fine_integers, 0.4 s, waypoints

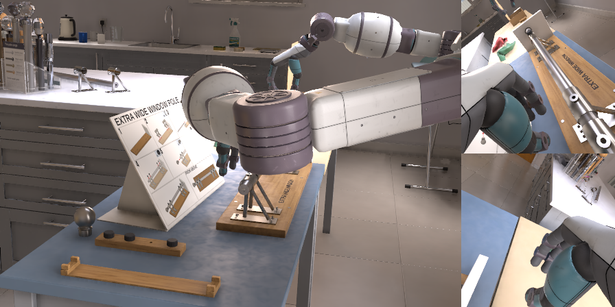R 771 -528 233, 0 0 -100, 100 0 0, 36, tips 21 29 153, 34 86 155, 9 86 155. L 699 82 124, 2 -8 -100, -19 98 -8, 29, tips 21 -33 153, 34 -82 155, 9 -83 154. Base. Camera 93 1379 533, 40 -88 -26, -91 -42 3
77056,-52809,23304,-22150,-22261,60,3633,2146,2937,15303,3398,8646,15477,932,8574,15457,69893,8203,12353,-3026,31094,-1220,2916,2112,-3308,15330,3364,-8238,15496,852,-8290,15422,0,0,0

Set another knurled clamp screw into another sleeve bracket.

77059,-52830,23286,-22154,-22259,75,3626,2139,2992,15302,3396,8653,15475,928,8550,15437,69812,23504,9273,-3027,31141,-1143,2908,2134,-3242,15331,3367,-8231,15498,849,-8298,15419,-5,-19,3
